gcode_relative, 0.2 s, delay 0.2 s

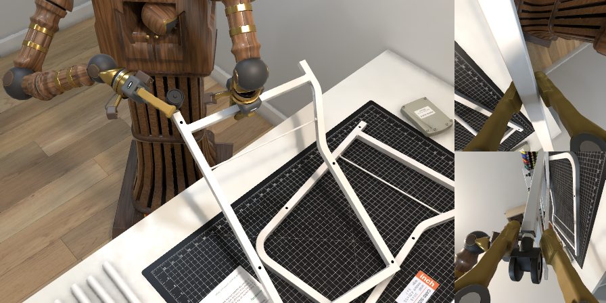R 443 88 1009, 49 85 -17, -53 13 -84, 30. L 396 247 978, -39 -12 -91, -75 -53 39, 11. Camera 1299 252 1878, -65 -2 -76, -5 100 1

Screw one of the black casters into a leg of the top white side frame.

T1 G91 G1 X0.9 Y1.6 Z4.1 A-16.0 B-9.0 C9.3 S30.1
T2 G91 G1 X-0.1 Y0.0 Z0.0 A0.0 B0.0 C0.0 S0.0
